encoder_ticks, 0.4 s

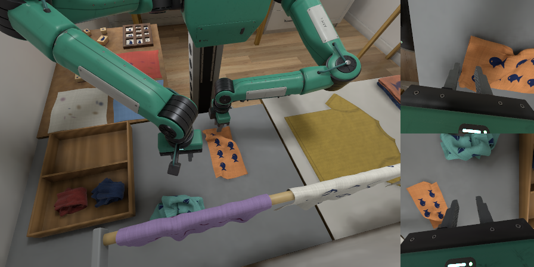R joints 112 45 -124 103 -78 69 -122, 587 -265 192, 0 0 -100, -12 -99 0, 35. L joints 74 7 -104 106 -112 80 12, 400 -78 34, 3 -1 -100, 100 -3 3, 30. Torso joints 652. Base. Camera 826 -283 719, -50 15 -85, 24 97 3
3320,2559,633,3215,1155,2832,661,35,2887,2133,864,3260,769,2955,2179,30,652,0,0,2048

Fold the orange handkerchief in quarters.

3320,2559,633,3215,1155,2832,660,35,2874,2132,851,3244,755,2941,2165,33,652,0,0,2048
